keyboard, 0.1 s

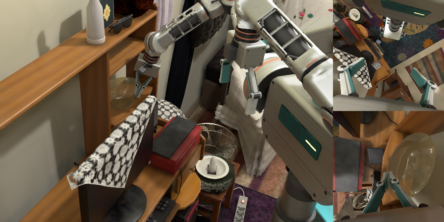R -72 1019 1522, -28 96 3, -95 -28 10, 5. L 222 630 941, 0 100 0, 32 0 -95, 144. Camera 1307, 3 59 81, 100 -5 0

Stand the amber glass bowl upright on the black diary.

R> d19 r2 w5 q3 x5
